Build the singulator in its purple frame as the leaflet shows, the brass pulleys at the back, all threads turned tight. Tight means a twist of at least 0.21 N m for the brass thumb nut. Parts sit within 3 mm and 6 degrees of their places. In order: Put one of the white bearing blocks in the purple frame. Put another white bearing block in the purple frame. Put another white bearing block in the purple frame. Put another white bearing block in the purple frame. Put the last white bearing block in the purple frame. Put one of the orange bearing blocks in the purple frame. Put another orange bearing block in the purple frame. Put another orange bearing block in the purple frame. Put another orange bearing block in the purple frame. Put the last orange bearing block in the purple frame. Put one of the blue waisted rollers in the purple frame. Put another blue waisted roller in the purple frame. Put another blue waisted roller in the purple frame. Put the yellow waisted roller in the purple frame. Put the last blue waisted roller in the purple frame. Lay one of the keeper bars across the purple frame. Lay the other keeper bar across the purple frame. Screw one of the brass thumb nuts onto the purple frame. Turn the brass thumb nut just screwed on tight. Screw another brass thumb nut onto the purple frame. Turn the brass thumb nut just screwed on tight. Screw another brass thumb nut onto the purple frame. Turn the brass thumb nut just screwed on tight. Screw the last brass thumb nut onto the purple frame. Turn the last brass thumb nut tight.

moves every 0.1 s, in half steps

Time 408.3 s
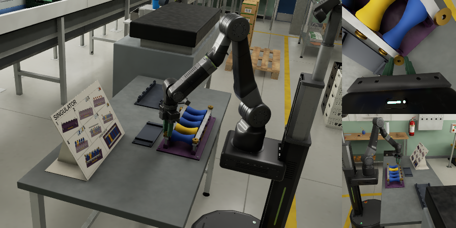C526 R516708621500600500551500414036e573576620

R502500499500502500500
R502498501500494500500
R502498501500454500500
R502500501500412500500
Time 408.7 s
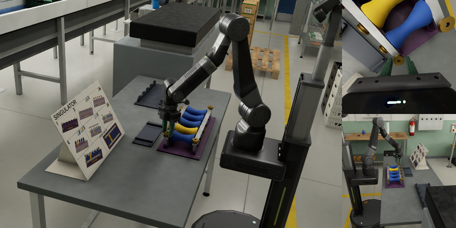C526 R516708621500600500570500429037e573576620

R501500502500396500500
R501498502500394500500
R502498499500394500500
R502500499500394500500
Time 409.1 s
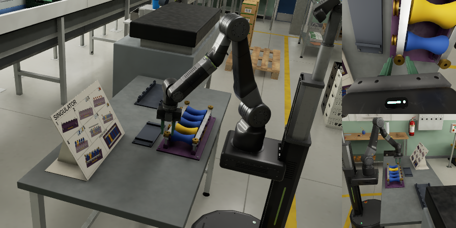C526 R516708620500600500600500502037e573576620

R502500501500394500500
R502498501500394500500
R502498501500392500500
R500500500500392500500
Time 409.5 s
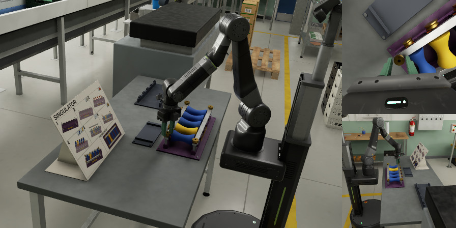C526 R516708621500600500566500575037e573576620

R500500500500394500500
R502498501500394500500
R502498501500394500500
R502500501500394500500
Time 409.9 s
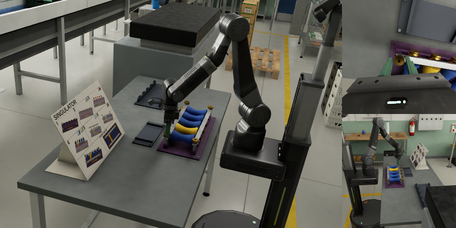C526 R516708621500600500490500600037e573576620

R502500499500392500500
R502498499500392500500
R501498502500394500500
R501498502500394500500
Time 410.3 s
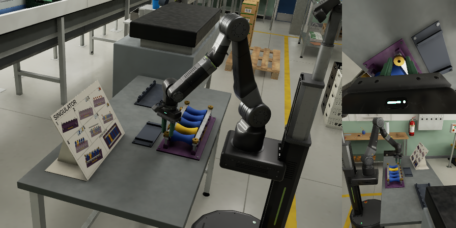C526 R516708621500600500420500560037e573576620

R502500501500394500500
R502500499500394500500
R502498499500392500500
R501498502498392501500
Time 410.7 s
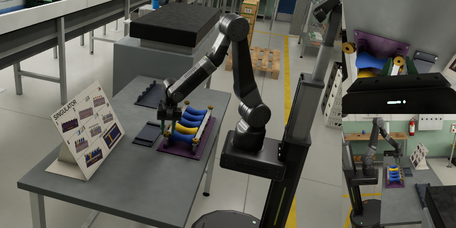C526 R516708620500600500402500482037e573576620

R501500502498394501500
R502500501500394500500
R502498501501394502500
R502498499501394502500
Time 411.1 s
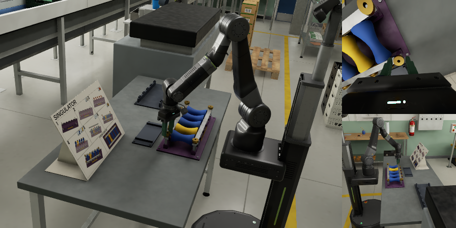C526 R516708621500600500437500422037e573576620

R502498499500394500500
R502500501500400500500
R501500502498438501500
hold
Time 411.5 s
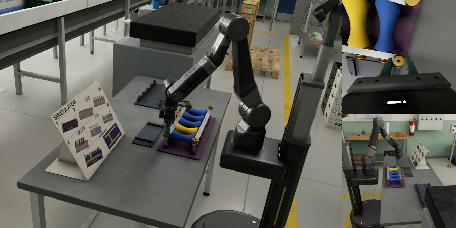C526 R516708620500600499501499400037e573576620

R502498501500498500500
R502498501500500500464
R502498499500500500500
hold
R501500502
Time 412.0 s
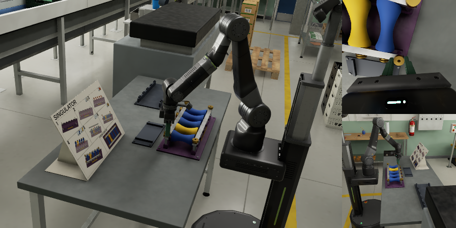C526 R516708621500600500501500400029e573576620

hold
hold
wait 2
R500500500500546500500
R500500500500592500500
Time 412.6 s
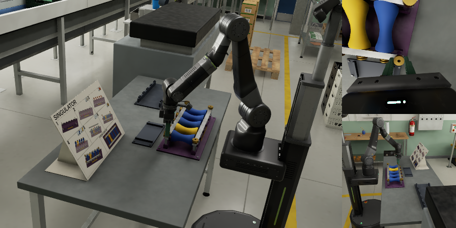C526 R516708621500600500487500401029e573576620

R500500500500606500500
R500500500500606500500
R500500500500608500500
R500500500500608500500
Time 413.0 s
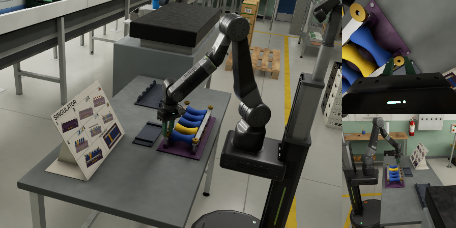C526 R516708621500600500419500442029e573576620

R500500500500608500500
R500500500500608500500
R500500500500608500500
R500500500500608500500
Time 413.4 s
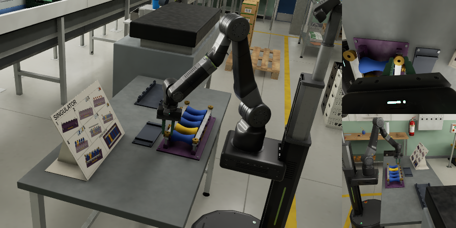C526 R516708621500600500402500520029e573576620

R500500500500608500500
R500500500500608500500
R500500500500608500500
R500500500500606500500
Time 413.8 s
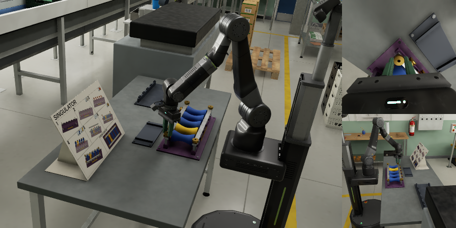C526 R516708621500600500448500586029e573576620

R500500500500606500500
R500500500500608500500
R500500500500608500500
R500500500500608500500
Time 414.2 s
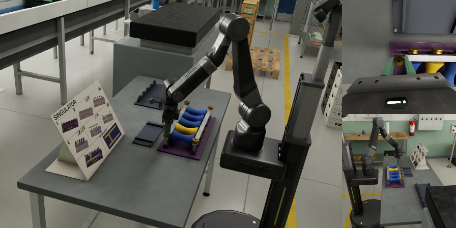C526 R516708621500600500527500596029e573576620

R500500500500608500500
R500500500500608500500
R500500500500608500500
R500500500500608500500
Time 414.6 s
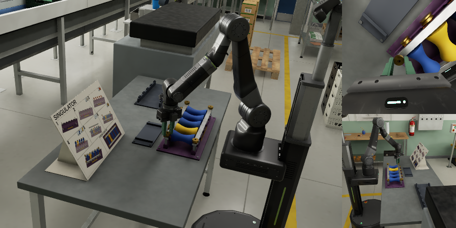C526 R516708621500600500589500545029e573576620

R500500500500608500500
R500500500500608500500
R500500500500608500500
R500500500500608500500
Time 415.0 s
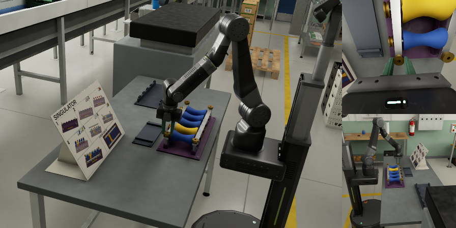C526 R516708621500600500594500465029e573576620

R500500500500608500500
R500500500500600500510
R500500500500562500508
hold
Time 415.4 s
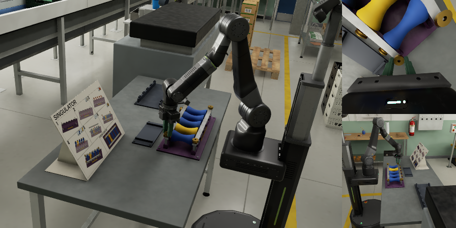C526 R516708621500600500552500414029e573576620

hold
hold
hold
R502500501500494500500
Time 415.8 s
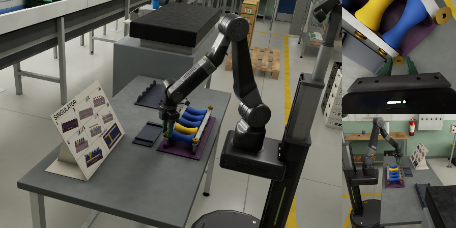C526 R516708621500600500551500414037e573576620

R502500501500456500500
R502498501500414500500
R502498499498396501500
R502500499498392501500
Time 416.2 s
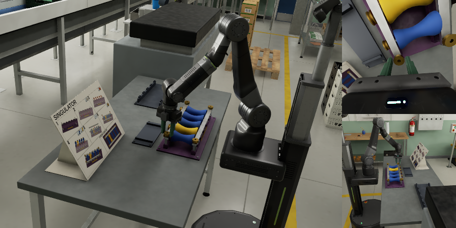C526 R516708621500600500583500444037e573576620

R502500501500392500500
R502498501500394500500
R502498501500394500500
R501498502500394500500
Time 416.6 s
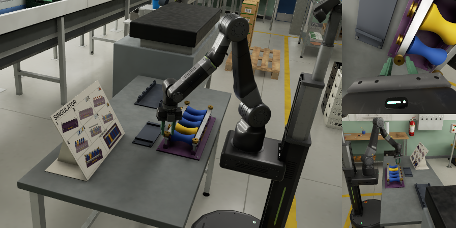C526 R516708621500600500595500533037e573576620

R500500500500394500500
R502500499498392501500
R502498501498392501500
R502498501500394500500
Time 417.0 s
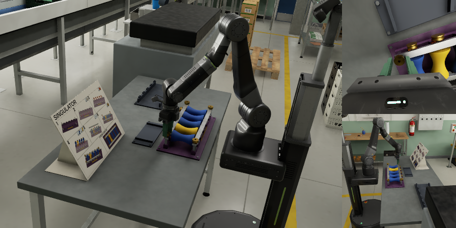C526 R516708621500600499540500592037e573576620

R502500501500394500500
R500500500500394500500
R501498502500394500500
R502498501500392500500
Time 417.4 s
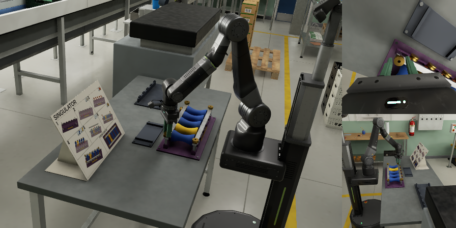C526 R516708621501600500461500592037e573576620

R502500501499392502500
R502500499499394502500
R502498499500394500500
R501498502500394500500
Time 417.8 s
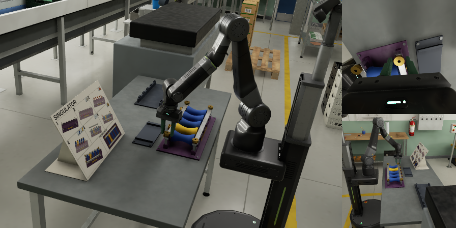C526 R516708620500600499406500533037e573576620

R501500502500394500500
R502500501500394500500
R502498499501392502500
R502498499501392502500
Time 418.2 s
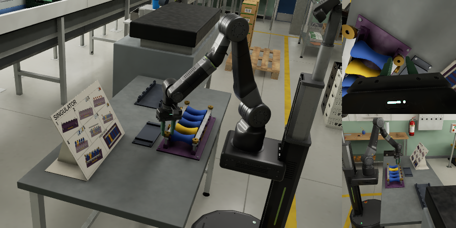C526 R516708621500600500411500454037e573576620

R502498501500394500500
R501500502500394500500
R501500502500394500500
R502498499500400500500
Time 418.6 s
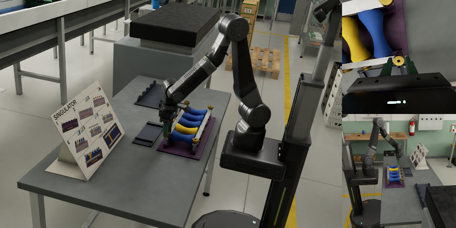C526 R516708621500600500464500407037e573576620

R502498499498438501500
hold
R502500501500498500500
R502500501500500500464
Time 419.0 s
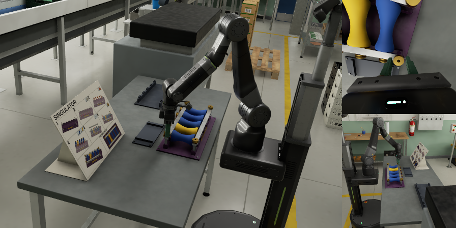C526 R516708621500600500501500400037e573576620

hold
hold
hold
hold
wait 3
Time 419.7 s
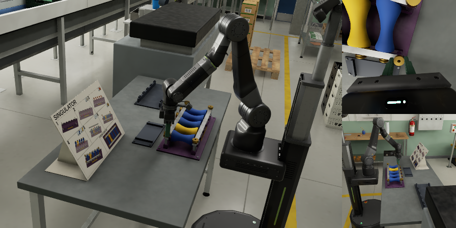C526 R516708621500600500501500400029e573576620

R500498500500546500500
R500498500500592500500
R500498500500606500500
R500498500500608500500
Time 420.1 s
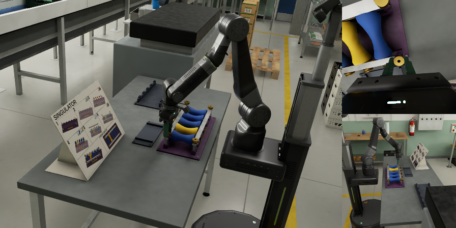C526 R516708621500600500449500414029e573576620

R502498499500608500500
R502498499500608500500
R502498499500606500500
R500498500500606500500
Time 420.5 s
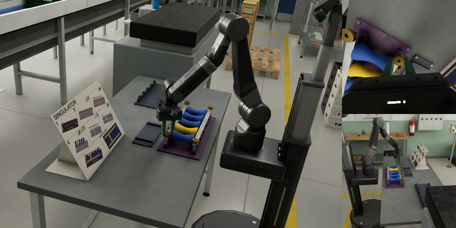C526 R516708621500600500402500479029e573576620

R500498500500608500500
R500498500499608498500
R500498500499606498500
R500498500500606500500
